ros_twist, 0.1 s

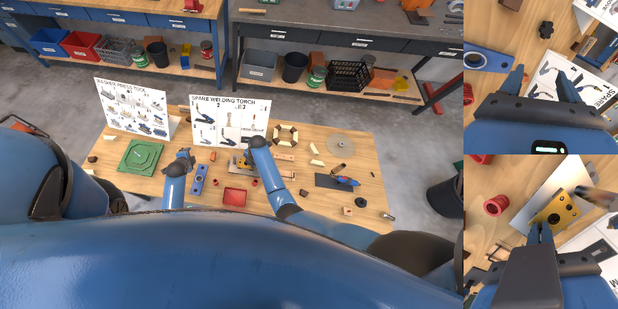R 463 -37 65, 0 0 -100, 57 82 0, 9. L 422 282 137, 63 12 -77, 71 31 63, 65. Base. Camera 91 10 923, 43 7 -90, 17 -99 0

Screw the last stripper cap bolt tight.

right_twist: {linear: {x: 0.017, y: 0.016, z: 0.000}, angular: {x: -0.01, y: 0.01, z: -2.21}}
right_gripper: {position: 0.000}
left_twist: {linear: {x: 0.000, y: 0.000, z: 0.000}, angular: {x: 0.00, y: 0.00, z: 0.00}}
left_gripper: {position: 0.065}
cmd_vel: {linear: {x: 0.000, y: 0.000}, angular: {z: 0.00}}
